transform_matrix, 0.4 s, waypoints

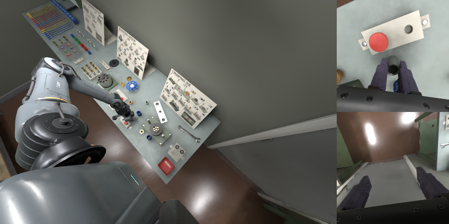R 355 -504 611, 0 0 -100, 0 100 0, 94. L 186 460 36, 0 0 -100, 50 86 0, 24. Base. Head 45 69. Camera 200 39 930, 26 26 -93, 71 -71 0
right matrix: -1.000 0.001 0.000 0.355 0.001 1.000 0.000 -0.504 0.000 0.000 -1.000 0.611; gripper: 0.094
left matrix: -0.865 0.502 -0.001 0.186 0.502 0.865 0.001 0.460 0.001 0.001 -1.000 0.036; gripper: 0.024
base: 0.000 0.000 0.000
head: 0.784 1.200

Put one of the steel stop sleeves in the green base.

left matrix: -0.654 0.757 0.005 0.238 0.757 0.654 0.000 0.375 -0.003 0.004 -1.000 0.135; gripper: 0.000
head: 0.781 1.200
